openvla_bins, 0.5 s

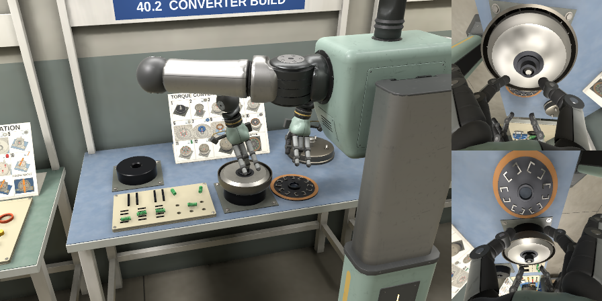R 239 12 1452, -19 90 40, 23 43 -87, 49, tips 0 -29 145, 23 101 131, 0 37 147, -23 104 128. L 67 31 1416, 26 84 49, -22 -44 87, 49, tips 0 29 145, 23 -104 128, 0 -37 146, -23 -103 129. Base. Camera 827, -2 -88 -47

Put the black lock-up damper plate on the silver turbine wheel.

127 156 141 130 133 121 74 128 134 128 128 126 131 128 122 128 128 127 129 128 128 128 128 128 128 119 128 136 128 128 129 129 128 127 129 128 129 128 128 128 128
